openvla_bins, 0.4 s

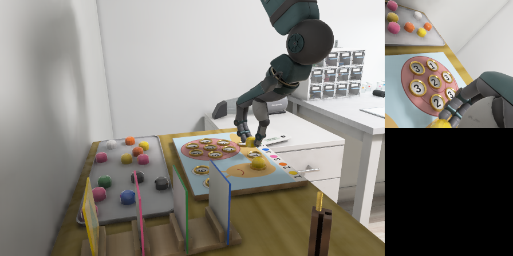R 130 23 657, 2 95 32, -55 -25 80, 19, tips 15 29 124, 21 63 125, 4 62 126. Camera 1085, -4 -95 -30

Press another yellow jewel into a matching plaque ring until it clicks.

133 130 129 127 131 128 11 128 128 128 128 128 128 128 128 128
